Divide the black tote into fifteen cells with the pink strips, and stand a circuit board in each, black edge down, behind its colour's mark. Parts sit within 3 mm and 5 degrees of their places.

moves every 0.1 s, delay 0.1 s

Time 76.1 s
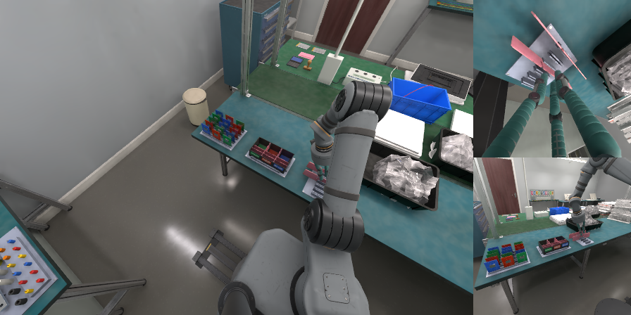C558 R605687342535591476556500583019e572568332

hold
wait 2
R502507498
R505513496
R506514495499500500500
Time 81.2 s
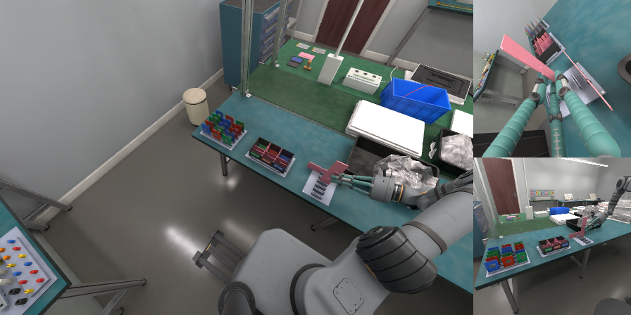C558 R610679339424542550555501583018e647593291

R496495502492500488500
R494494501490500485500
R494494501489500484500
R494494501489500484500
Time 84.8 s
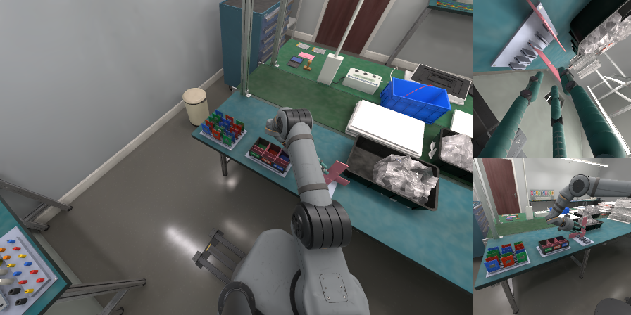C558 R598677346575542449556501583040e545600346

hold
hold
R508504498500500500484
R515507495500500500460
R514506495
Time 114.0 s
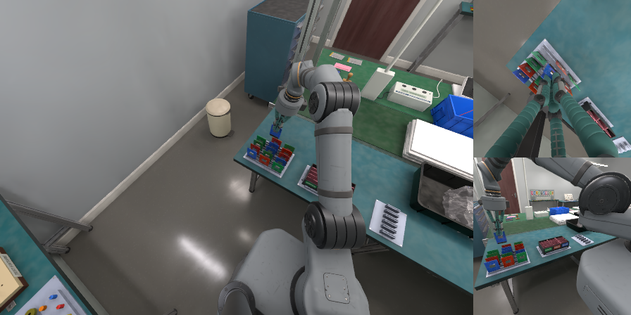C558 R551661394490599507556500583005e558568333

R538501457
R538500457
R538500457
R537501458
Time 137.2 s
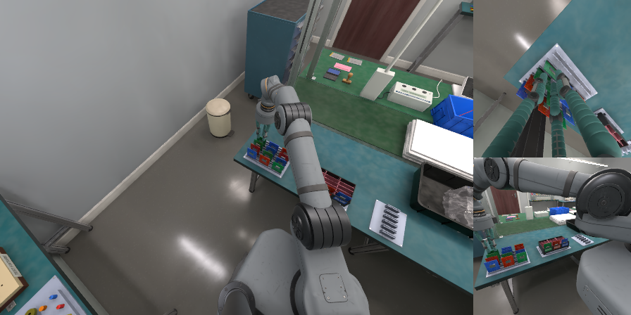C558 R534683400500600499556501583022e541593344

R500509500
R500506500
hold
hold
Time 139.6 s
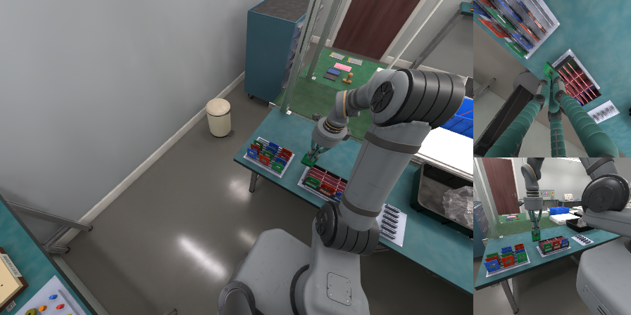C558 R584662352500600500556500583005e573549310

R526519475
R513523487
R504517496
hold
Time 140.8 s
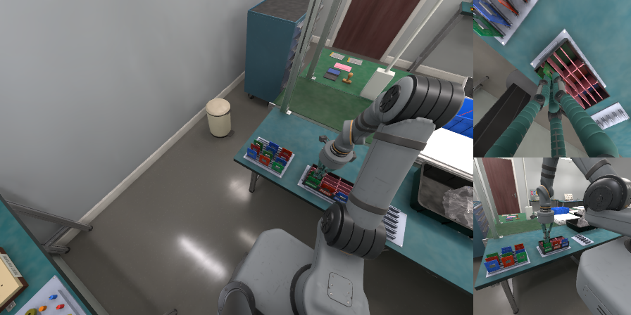C558 R593682342500600499556501583005e584555316

R500509501
R500505500
R500502500
R500501500500500500510
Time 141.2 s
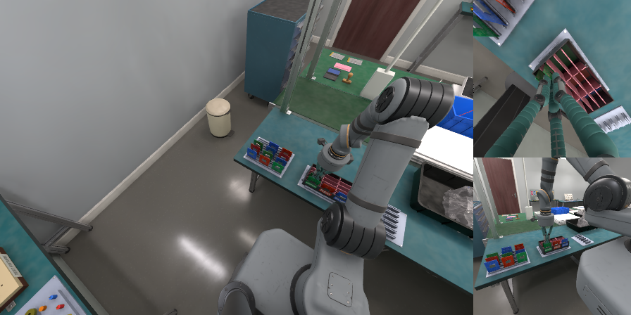C558 R593686343500600499556501583005e585558319

R500501500500500500507
hold
hold
hold
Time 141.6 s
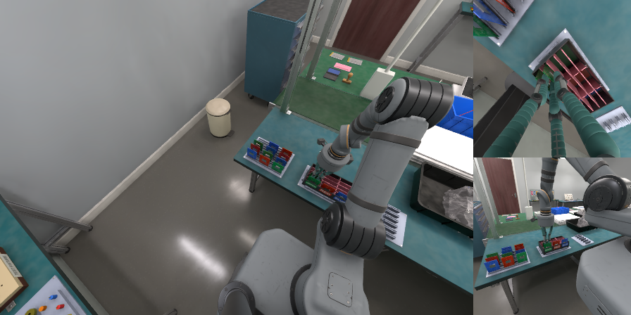C558 R593686342500600499556501583013e585558319

hold
hold
hold
hold
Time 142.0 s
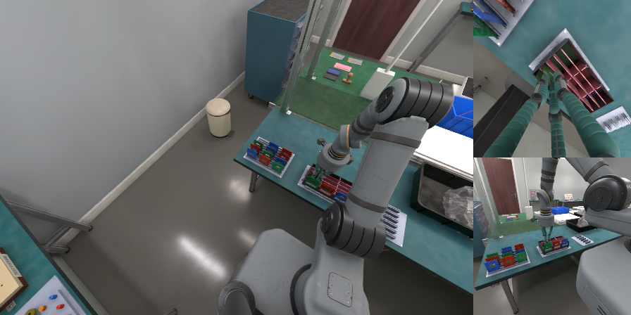C558 R593686343500600499556501583013e585558319

hold
hold
hold
hold
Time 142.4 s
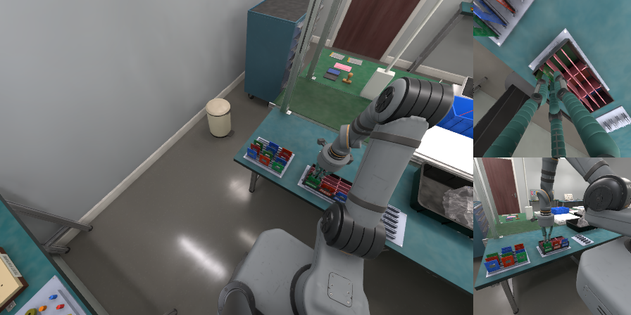C558 R593686343500600499556501583013e585558319

hold
R500497500
R499486500
R496475503500500500509
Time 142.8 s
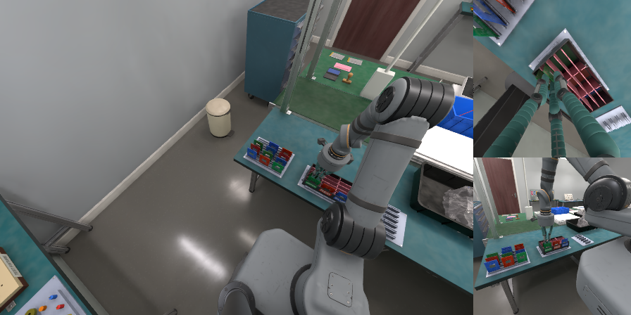C558 R593684342500600499556501583013e585557317

R484477516
R472486531
R464495539
R463500540
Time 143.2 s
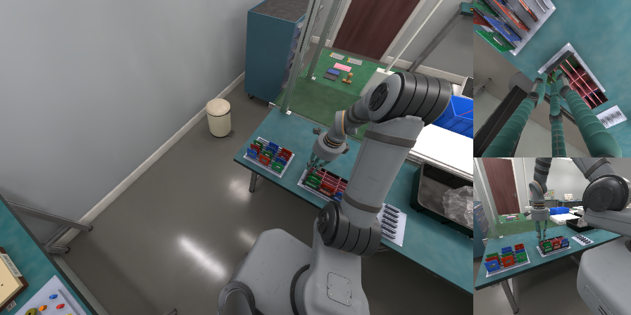C558 R583677353500600499556501583022e575555319

R464501539
R464501539
R463501540
R463501541
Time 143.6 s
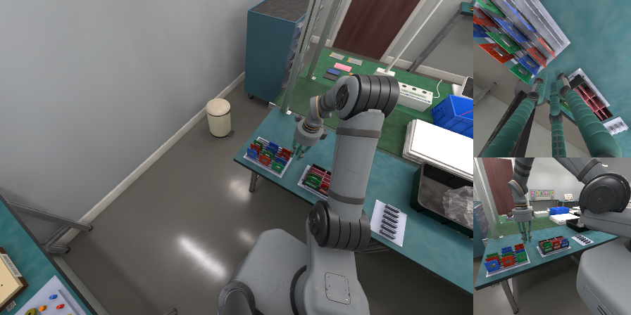C558 R569677368500600498556501583022e567561326

R464501540
R465502538
R470504533
R477506526
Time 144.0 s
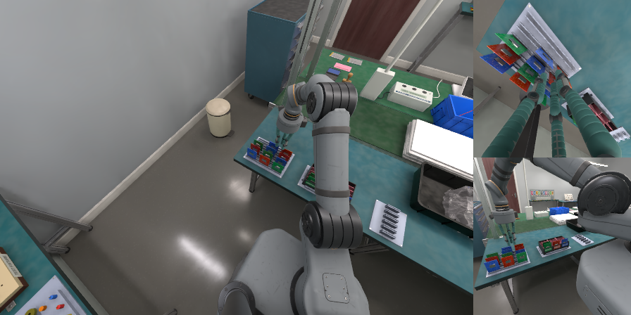C558 R554678385500600498556501583022e556571335

R488504515
hold
hold
hold
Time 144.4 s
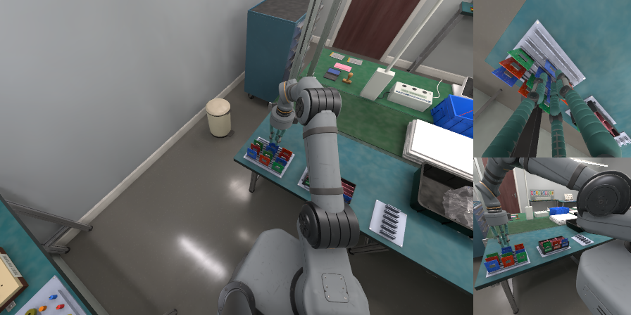C558 R549679390500600499556501583022e552577339

R500508500
R501515501
R501516500
R500512500501500501478
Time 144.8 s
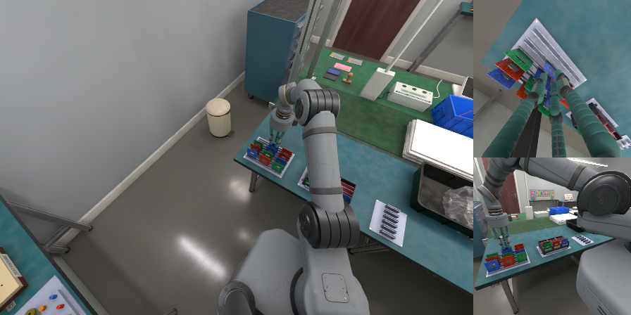C558 R550684390500600499556501583022e552579340

R500509500
R500506500
hold
hold
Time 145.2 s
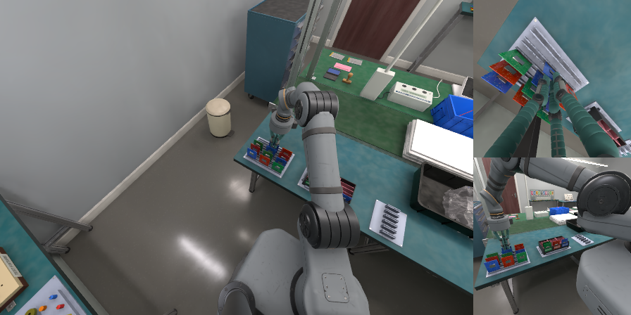C558 R550687390499600500556501583006e553580341

R500500501
hold
hold
R500487500
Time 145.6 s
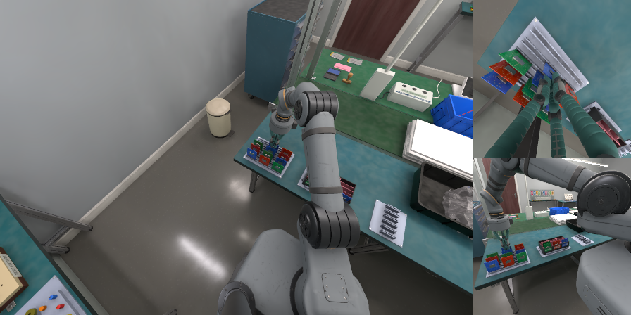C558 R550687390499600499556501583005e553581341

R500472500
R501459500
R502453497
R511457489
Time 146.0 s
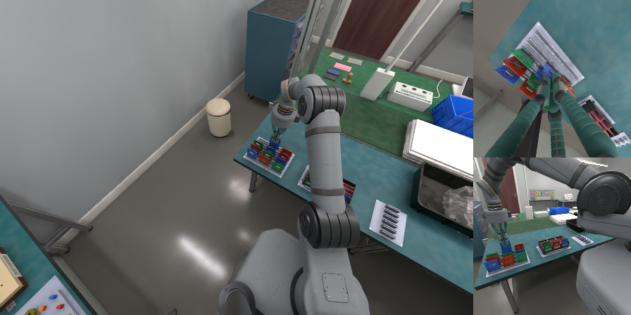C558 R550671390499600501556500583005e553572336

R522466479
R532481471
R537493466
R539500465
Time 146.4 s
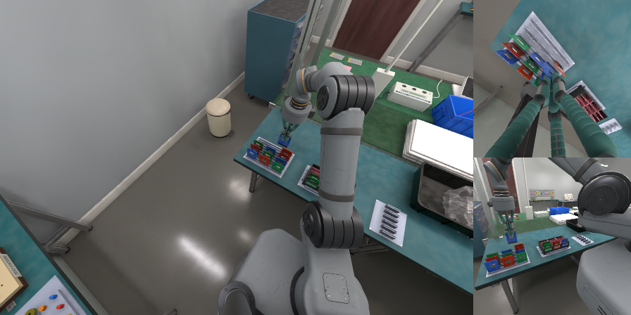C558 R560662381499600501556500583005e558562329

R538501464
R538501464
R538500464
R539500464
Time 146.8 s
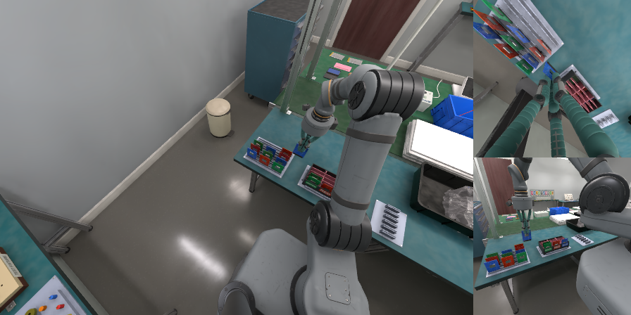C558 R576662365499600500556500583005e568554319

R538500465
R538500465
R538500464
R538500465
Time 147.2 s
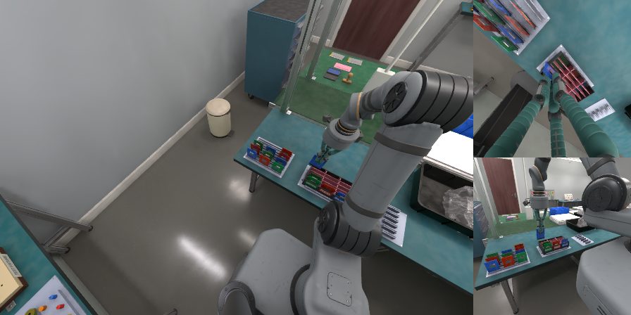C558 R595662348499600500556500583005e581548307

R538500465
R538501465
R538502465
R537506466
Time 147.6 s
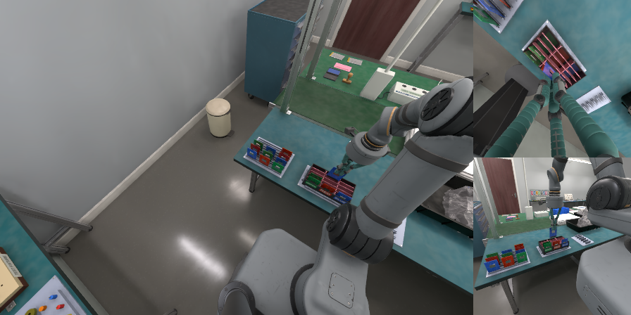C558 R609662335498600500556501583005e588546300

R534512469
R523519479
R511522489
R503515497
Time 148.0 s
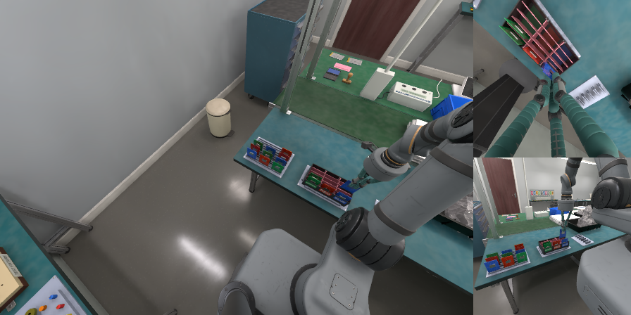C558 R621668324498600500556501583005e598547295

hold
hold
hold
R500511501
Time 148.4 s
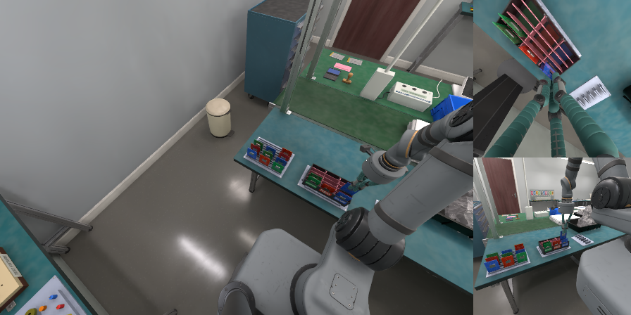C558 R622671323499600500556501583005e601549297

R500522501
R500527501
R500526501
R500521500
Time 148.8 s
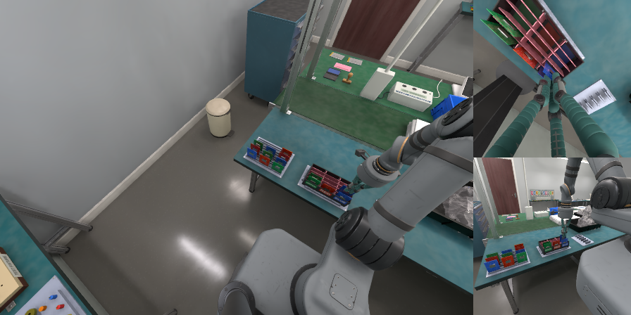C558 R622680324498600500556501583005e604553301

R500514500
R500508500
R500505500
hold
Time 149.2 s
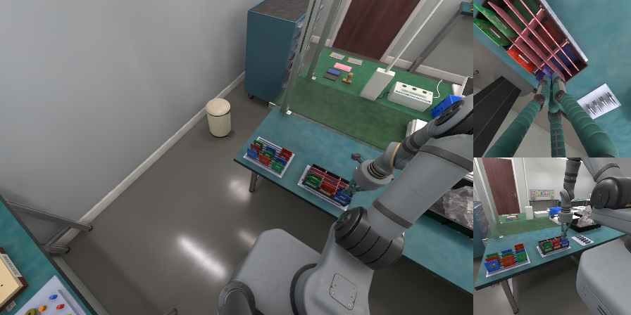C558 R622686324499600500556501583005e607557305

R500501500500500500510
R500501500500500500507
hold
hold
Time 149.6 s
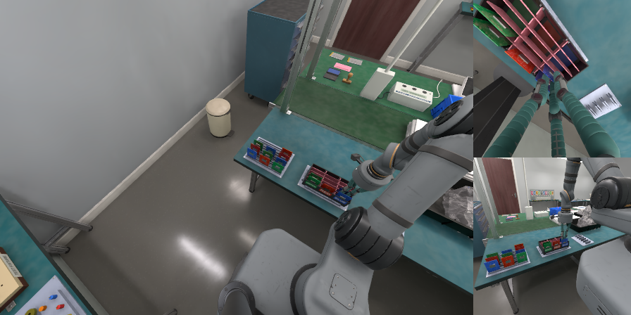C558 R622686324499600500556501583013e608558305

hold
hold
hold
hold
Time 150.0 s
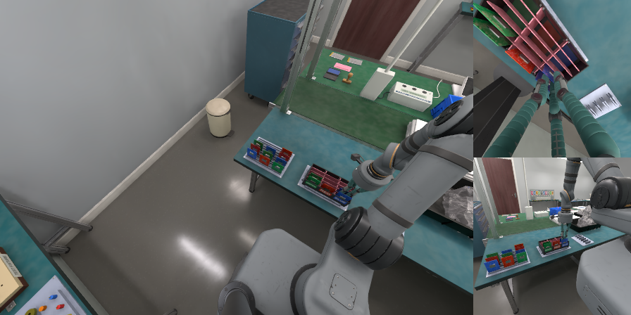C558 R622686324499600500556501583013e608558305

hold
R499486501
R496473504500500500509
R483475516
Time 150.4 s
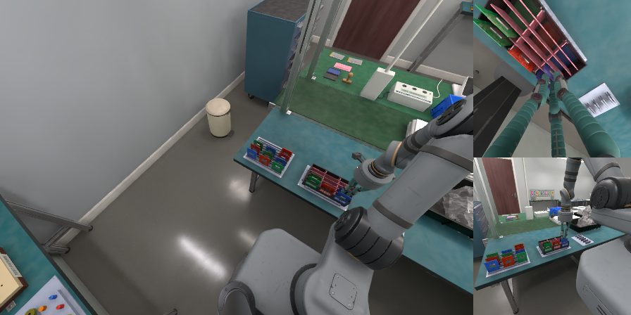C558 R621680324499600500556500583014e604554303

R468486530
R461495539
R460499541
R460501540
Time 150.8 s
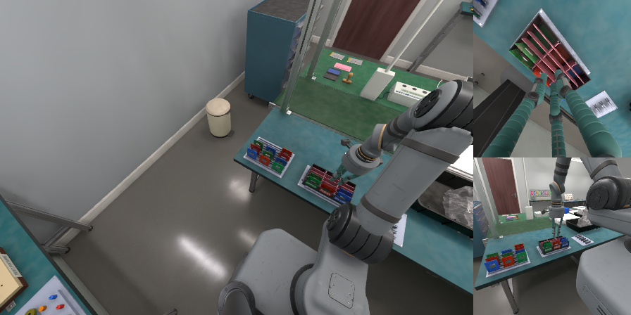C558 R606677339499600500556501583022e592553310

R460501539
R460501540
R460501540
R460500539500500500500
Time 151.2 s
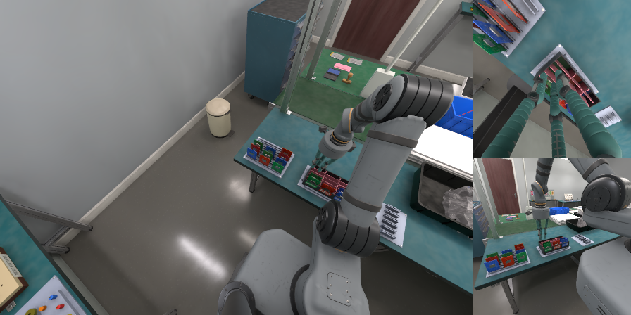C558 R589677356499600499556501583022e579557320

R460500539
R460501540
R461502539
R467504533
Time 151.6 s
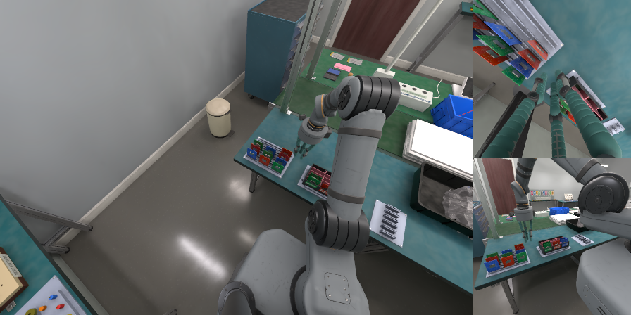C558 R572678373500600499556501583022e567564330

R475506525
R487505514
hold
hold
